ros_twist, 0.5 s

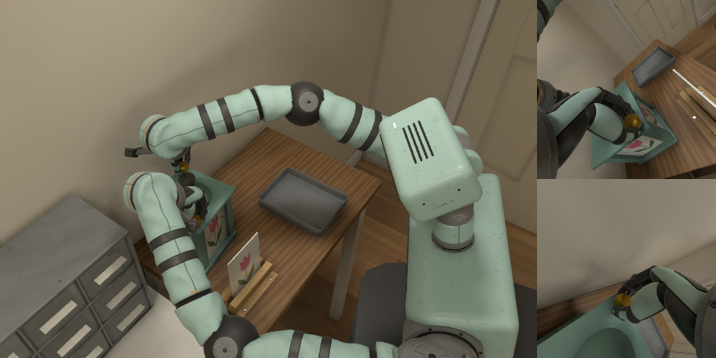R 664 -179 198, 0 0 -100, 10 -100 0, 20, tips 13 23 104, 20 54 105, 5 56 106. L 578 -33 199, 0 0 -100, 17 99 0, 20, tips 13 -22 104, 20 -55 105, 6 -55 105. Base. Camera 282 552 990, 16 -67 -72, -97 -23 0

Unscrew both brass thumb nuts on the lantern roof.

right_twist: {linear: {x: -0.002, y: 0.001, z: -0.002}, angular: {x: 0.01, y: 0.00, z: 1.98}}
right_gripper: {position: 0.004}
right_thumb: {thumb_x: -0.002, thumb_y: 0.010, thumb_z: -0.004}
right_index: {index_x: 0.001, index_y: -0.002, index_z: -0.002}
right_middle: {middle_x: 0.000, middle_y: -0.005, middle_z: -0.002}
left_twist: {linear: {x: -0.001, y: 0.000, z: -0.001}, angular: {x: 0.01, y: 0.01, z: 1.98}}
left_gripper: {position: 0.005}
left_thumb: {thumb_x: 0.000, thumb_y: 0.000, thumb_z: 0.000}
left_index: {index_x: 0.000, index_y: 0.000, index_z: 0.000}
left_middle: {middle_x: 0.000, middle_y: 0.000, middle_z: 0.000}
cmd_vel: {linear: {x: 0.000, y: 0.000}, angular: {z: 0.000}}
